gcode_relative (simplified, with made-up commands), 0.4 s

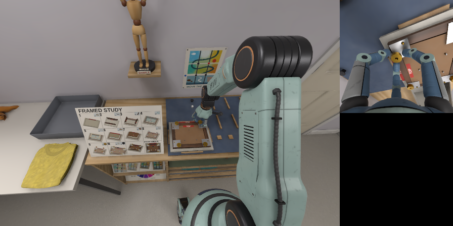R 476 -23 58, 0 0 -100, -62 78 0, 31, tips 0 -24 147, 20 12 147, -20 12 147. Base. Camera 44 204 737, 60 -4 -80, -7 -100 0

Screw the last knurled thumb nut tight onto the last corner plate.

G91 G1 X0.0 Y0.1 Z0.7 A0.1 B0.1 C12.9 S6.8
M100 (thumb) 0.0 9.0 -0.9
M100 (index) -8.7 -5.4 -1.8
M100 (middle) 7.8 -4.7 -1.8
